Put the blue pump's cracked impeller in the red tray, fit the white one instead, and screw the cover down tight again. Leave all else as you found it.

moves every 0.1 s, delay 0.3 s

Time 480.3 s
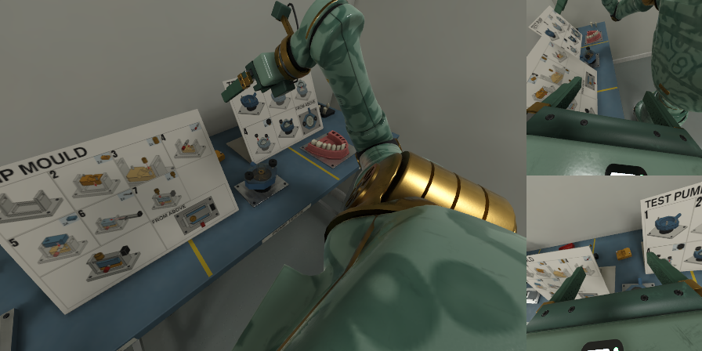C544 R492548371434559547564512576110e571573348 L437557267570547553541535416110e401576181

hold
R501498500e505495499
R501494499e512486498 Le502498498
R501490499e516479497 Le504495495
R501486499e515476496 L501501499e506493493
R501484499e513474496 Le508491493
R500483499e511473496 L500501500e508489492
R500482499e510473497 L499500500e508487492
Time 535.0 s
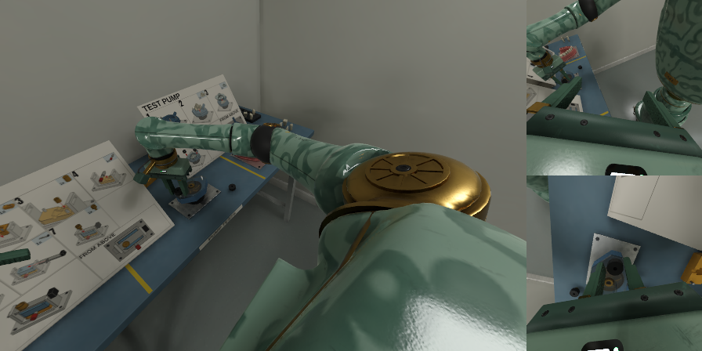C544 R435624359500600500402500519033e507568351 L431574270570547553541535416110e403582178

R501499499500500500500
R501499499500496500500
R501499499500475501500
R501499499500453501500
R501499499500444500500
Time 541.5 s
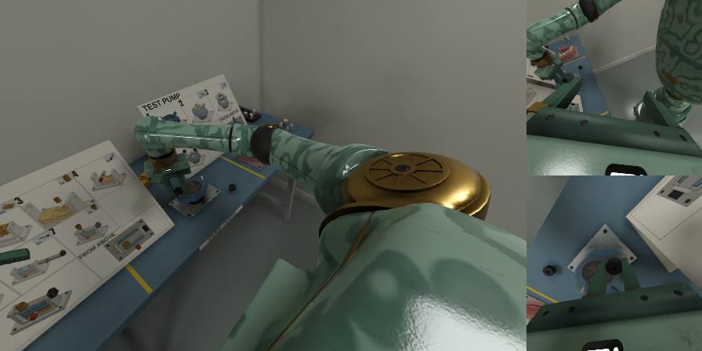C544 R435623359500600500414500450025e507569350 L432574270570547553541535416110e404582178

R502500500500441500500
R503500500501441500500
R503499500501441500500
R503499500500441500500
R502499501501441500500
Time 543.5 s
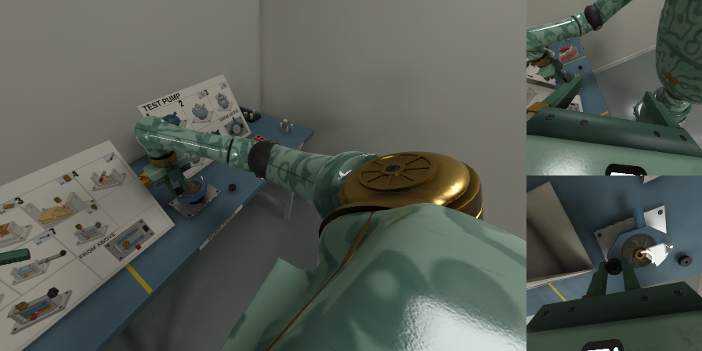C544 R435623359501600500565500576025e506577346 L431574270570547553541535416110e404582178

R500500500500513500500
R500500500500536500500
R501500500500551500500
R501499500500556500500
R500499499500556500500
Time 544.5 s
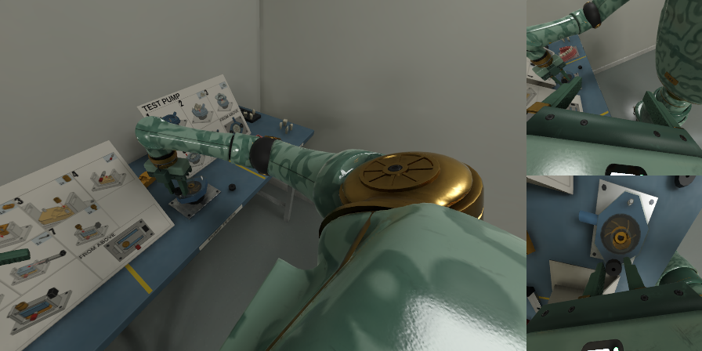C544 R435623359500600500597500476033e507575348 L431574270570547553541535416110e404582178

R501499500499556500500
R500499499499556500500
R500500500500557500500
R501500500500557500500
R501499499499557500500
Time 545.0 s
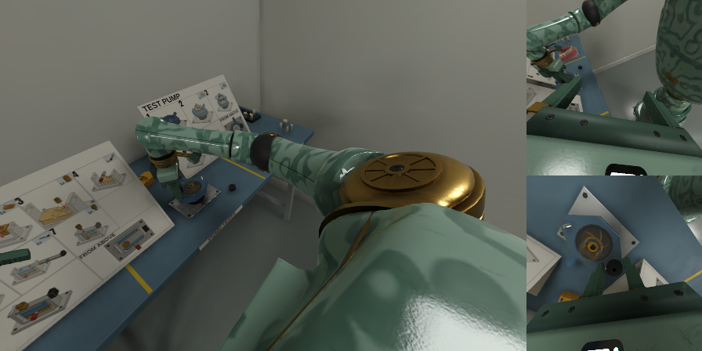C544 R435623359500600500525500403033e507573349 L431574270570547553541535416110e404582178

R500499499499556500500
R500499500500557500500
R500499500500557500500
R501499500500557500500
R501500500500556500500
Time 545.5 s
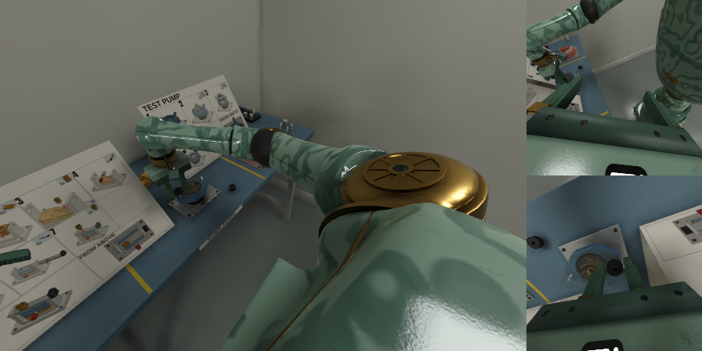C544 R435623359500600500427500432033e507570350 L431574270570547553541535416110e403582178

R500500499500546500500
R500499499500527500500
R500499500500511501467
hold
R501500499500500500500
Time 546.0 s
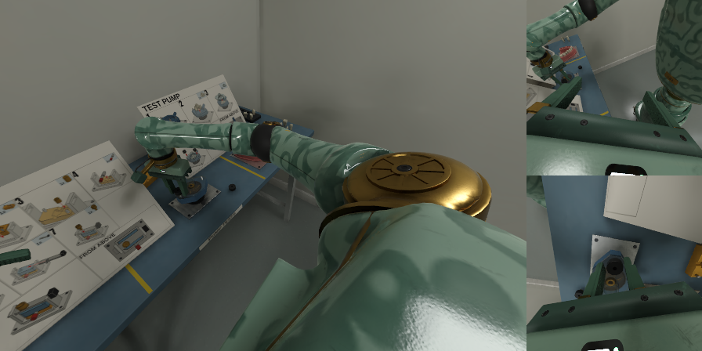C544 R435623359500600500403500526033e507568351 L431574270570547553541535416110e404582178

hold
R501500499500487500500
R501500500500464500500
R501500500500448500500
R501500500500443500500
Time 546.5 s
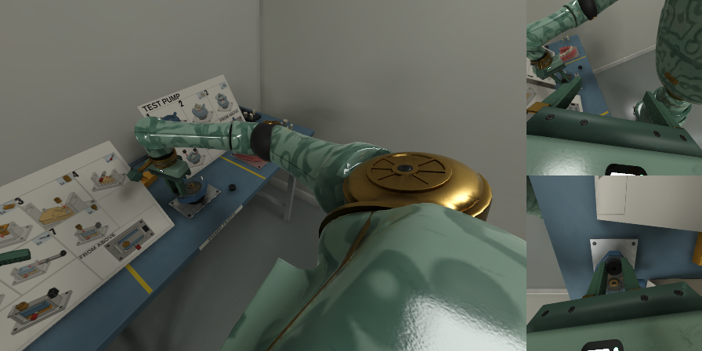C544 R435623359500600500406500533025e507567351 L431574270570547553541535416110e404582178

R502500500500442500500
R502500500500442500500
R502500500500443500500
R502500500500443500500
R502500500500442500500
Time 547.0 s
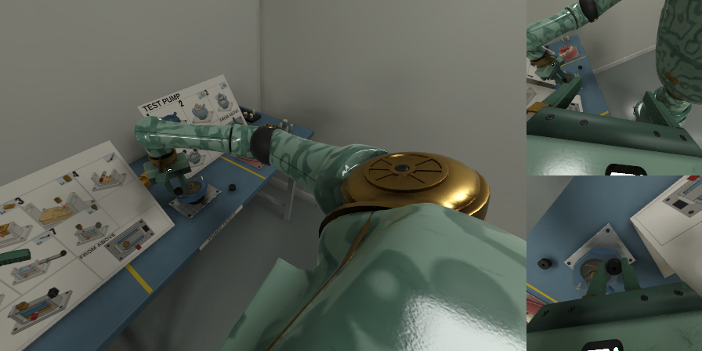C544 R435623359500600500420500440025e507569350 L431574270570547553541535416110e404582178

R502500500500442500500
R502500500500443500500e500508497
R502500500500443500500
R502500500500442500500
R502500501500442500500
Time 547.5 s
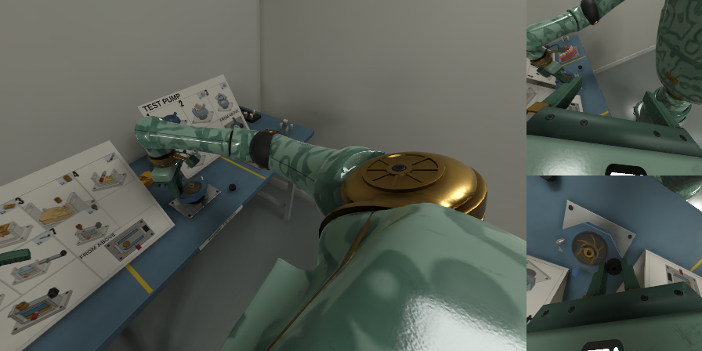C544 R435623359500600500516500401025e507572349 L431574270570547553541535416110e404582178

R502500501501443500500
R502500501501442500500
R502500501500442500500
R502500501500442500500
R502500501501443501500
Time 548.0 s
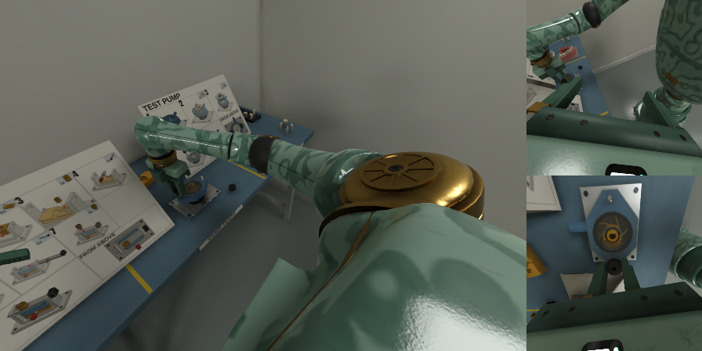C544 R435623359500600500595500469025e507575348 L431574270570547553541535416110e404582178

R502500501500443501500
R501500501500456500500
R501500501500478500500
hold
hold
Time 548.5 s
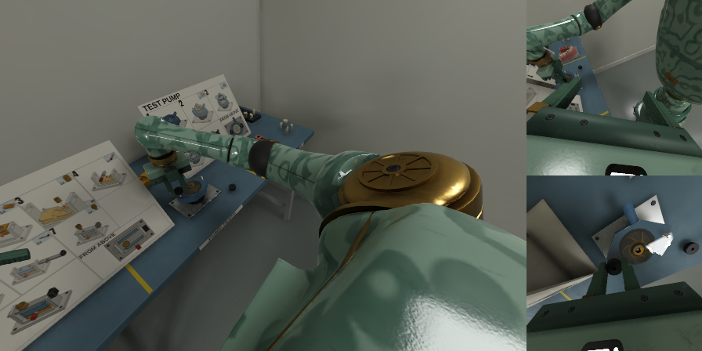C544 R435623359500600500573500568025e506577346 L431574270570547553541535416110e404582178

R501500501500501500510
R501500501500501500508
hold
hold
R501499499500504500500
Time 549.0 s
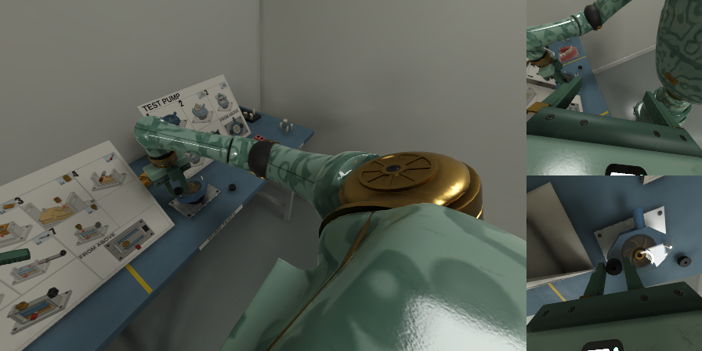C544 R435623359501600500565499576035e506577346 L431574270570547553541535416110e404582178

R501499499500524500500
R500499500500545500500
R500499500500555501500
R500499500500556501500e501499501
R500499500499557500500
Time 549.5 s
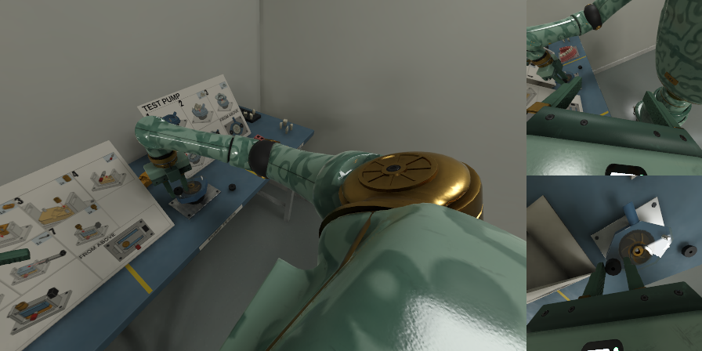C544 R435623359500600500582500557033e506577346 L431574270570547553541535416110e404582178

R500500499499557500500
R501500499500557500500
R501500499500556500500
R500499500499556500500
R500499500499557500500
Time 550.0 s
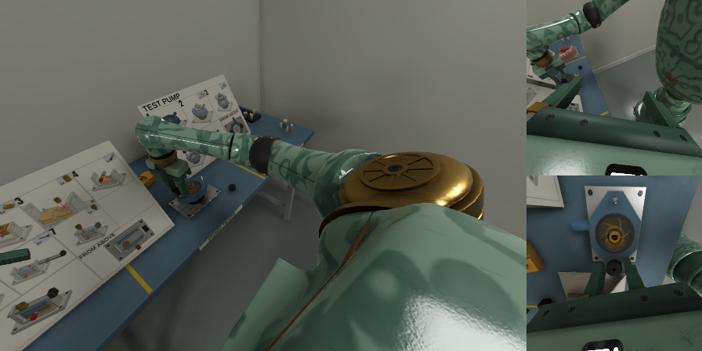C544 R435623359500600500589500455033e507575347 L431574270570547553541535416110e404582178

R501499500500556499500
R501499499500557500500
R500499499500557500500
R500500500499557500500
R500500500499556500500
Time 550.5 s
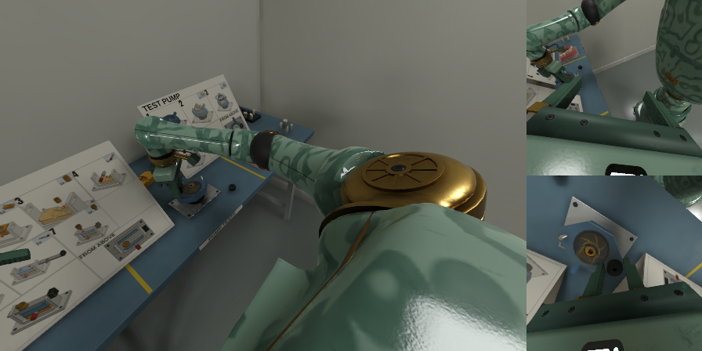C544 R435623359500600500504500400033e507572349 L431574270570547553541535416110e404582178

R501499500500556500500
R501499500500556500500
R501500499500557500500
R500499500500557500500e500498501
R500499500500553500500
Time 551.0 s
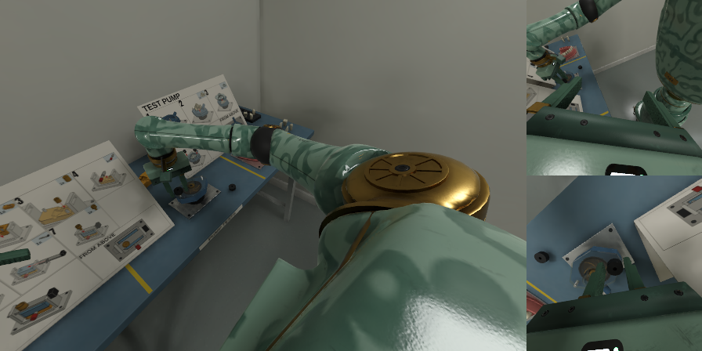C544 R435623359500600500414500449033e507569350 L431574270570547553541535416110e404582178

R500500499500536500500
R500499499500518501467
R501499499500507501500
hold
hold
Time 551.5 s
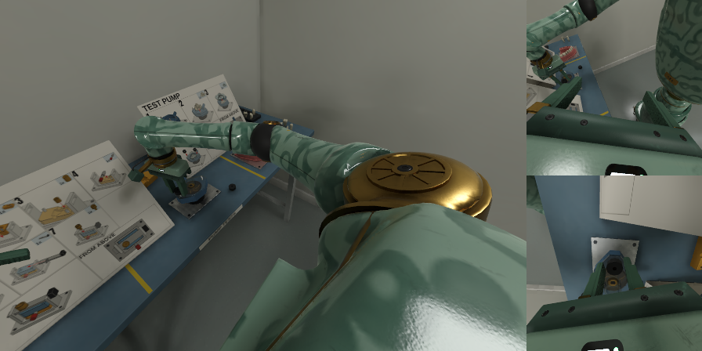C544 R435623359500600500405500533028e507567351 L431574270570547553541535416110e404582178

R501499500500495500500
R501499500500475500500
R501499500500454500500
R501499500500444500500
R502499500500442500500
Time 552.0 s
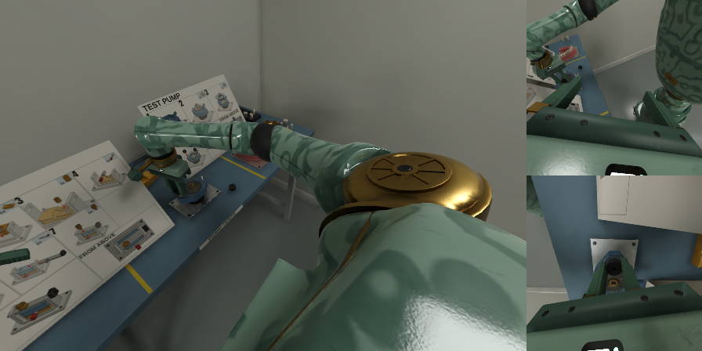C544 R435623359500600500404500529025e508567351 L431574270570547553541535416110e404582178

R502499500500442500500
R502499500500442500500
R502499500500442500500
R502499500500442500500
R502499500500442500500
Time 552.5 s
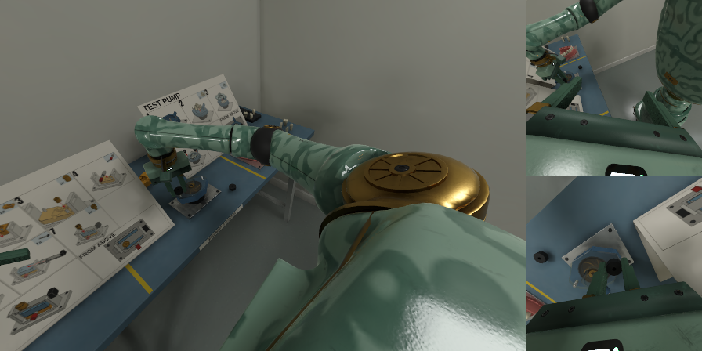C544 R435623359500600500427500432025e508570350 L432574270570547553541535416110e404582178

R502499500500442500500
R502499500500443500500
R502498500500443500500
R502498500500442500500
R502498500500442500500
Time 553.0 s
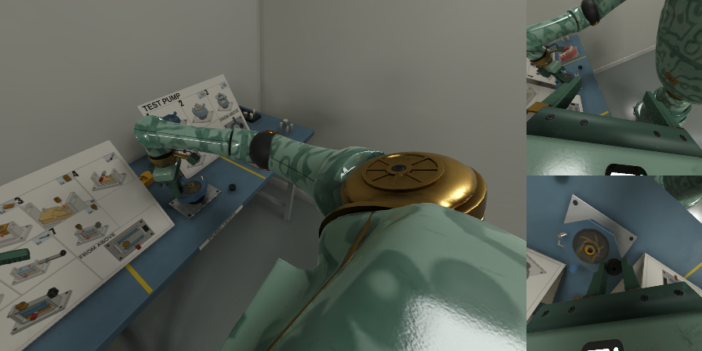C544 R435623359500600500527500404025e507572349 L432574270570547553541535416110e404582178

R502498501500442500500
R502498501500442500500
R502498501500442500500
R502498501500442500500
R501498501501443500500
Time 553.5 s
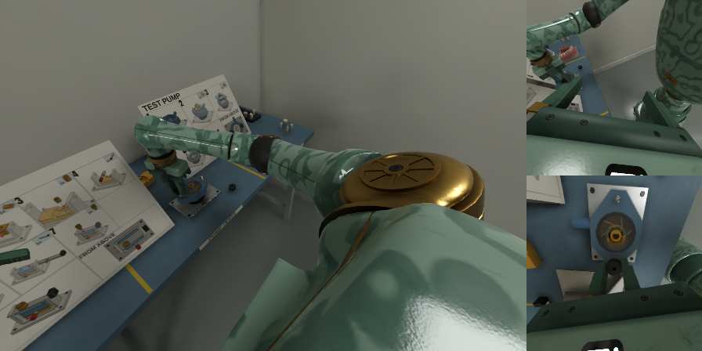C544 R435623359500600500598500479025e507574348 L432574270570547553541535416110e404582178

R501496501501446500500
R501496500500466500500e499504497
R501498500500488500500
hold
hold
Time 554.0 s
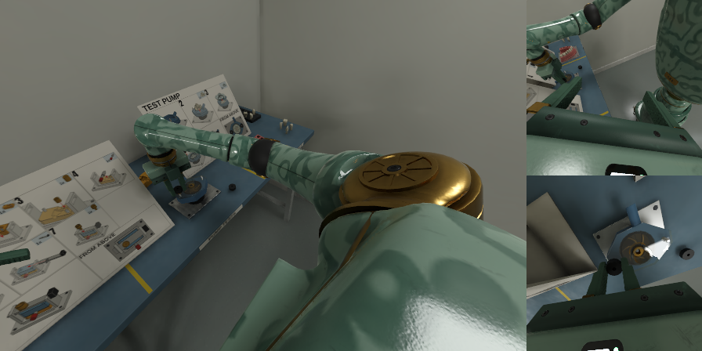C544 R435622359500600500568500573025e506576347 L431574270570547553541535416110e404582178

hold
hold
hold
R500499499
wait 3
R503493497501505499500
R507488491502510497500
R517493481504515495500
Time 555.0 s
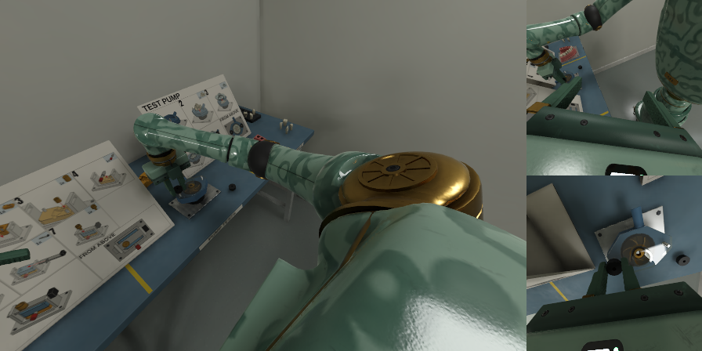C544 R435621359500600500565500576025e506577346 L431574270570547553541535416110e404582178

R526503471505517494500
R530519467502507495500
R529532468498492498500
R522538475496478503500
R515536483494471506500
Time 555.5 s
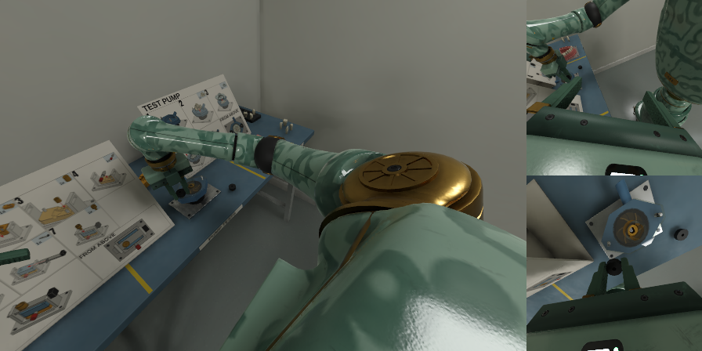C544 R442619351506600506579492561025e510575349 L431574270570547553541535416110e404582178

R509527491496478505500
R503518497498488503500
R500511499
R500505499
R500501500
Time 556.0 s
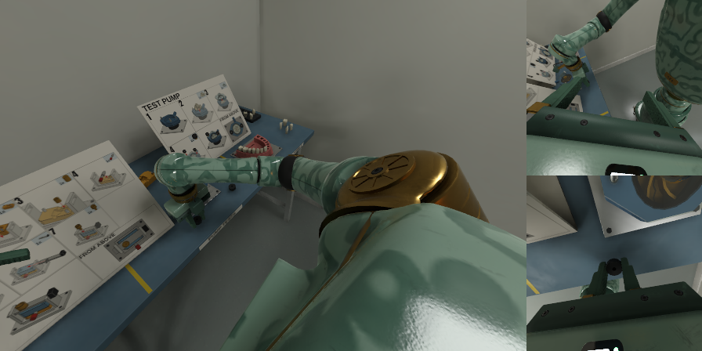C544 R452637340501600501555499584025e524588346 L431574270570547553541535416110e403582178

hold
hold
R501500500500500500513
hold
hold
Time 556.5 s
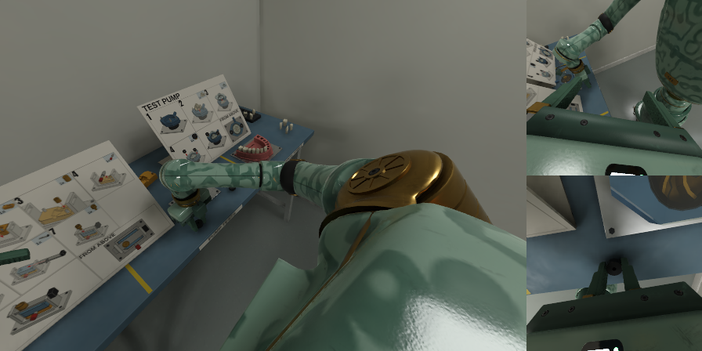C544 R452640340500600500551500586025e525590345 L431574270570547553541535416110e403582178

R500499500
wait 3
R500487501502501502510
R498473505506503505500
R494463518514508513500e513492507
R490458533522512522500e521496506
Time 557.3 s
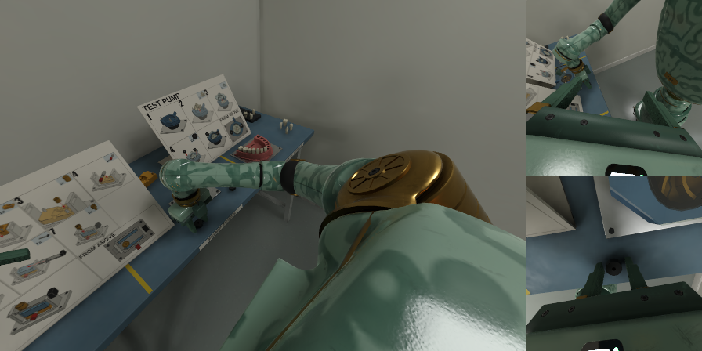C544 R453640340500600500551500586038e525590345 L431574270570547553541535416110e403582178

R487458545526514528500
R485463550525514529500
R486472543519511525500
R490481530514507518500
R495490516508503510500
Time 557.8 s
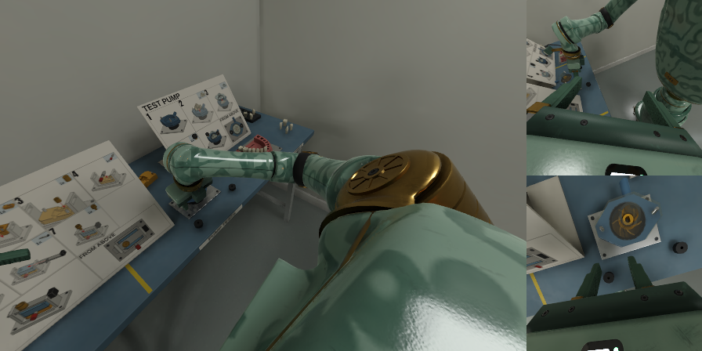C544 R448621353472591531566495575048e533586349 L431574270570547553541535416110e403582178

R499497505503501504500
R500499501
hold
hold
hold
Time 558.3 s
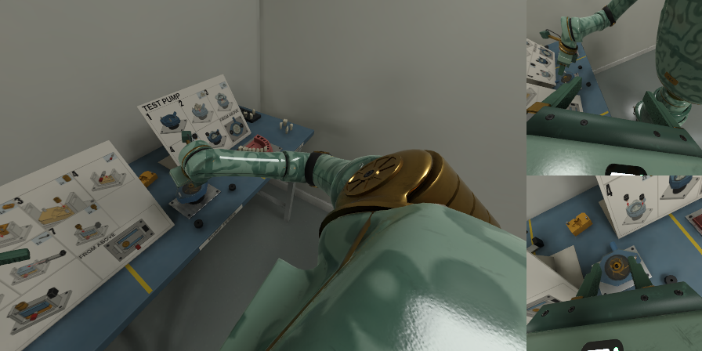C544 R443612367454571553575500566048e539587349 L431574270570547553541535416110e403582178

hold
R501501500
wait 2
R500499500
hold
R498506502
R494516506
R493522508
